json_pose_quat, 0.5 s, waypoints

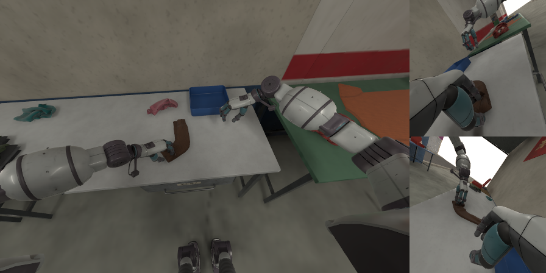R 667 -198 920, 2 25 -97, 10 96 25, 37, tips 22 29 153, 30 86 155, 6 87 154. L 520 165 826, 13 -16 -98, -59 78 -20, 34, tips 21 -31 153, 30 -86 155, 6 -86 155. Base. Head -6 54. Camera 156 -7 1486, 58 -6 -81, -10 -100 0
{"right": {"position": [0.667, -0.198, 0.920], "rotation": [0.003, 0.052, 0.990, 0.128], "gripper": 0.037, "thumb": [0.022, 0.029, 0.153], "index": [0.030, 0.086, 0.155], "middle": [0.006, 0.087, 0.154]}, "left": {"position": [0.520, 0.165, 0.826], "rotation": [0.035, -0.318, 0.942, -0.097], "gripper": 0.034, "thumb": [0.021, -0.031, 0.153], "index": [0.030, -0.086, 0.155], "middle": [0.006, -0.086, 0.155]}, "base": [0.000, 0.000, 0.000], "head": [-0.100, 0.951]}

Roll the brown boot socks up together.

{"right": {"position": [0.667, -0.198, 0.921], "index": [0.030, 0.087, 0.155]}, "left": {"position": [0.521, 0.164, 0.823], "rotation": [0.036, -0.318, 0.941, -0.107], "gripper": 0.027, "thumb": [0.021, -0.034, 0.154], "index": [0.030, -0.079, 0.155], "middle": [0.006, -0.081, 0.155]}, "head": [-0.097, 0.949]}
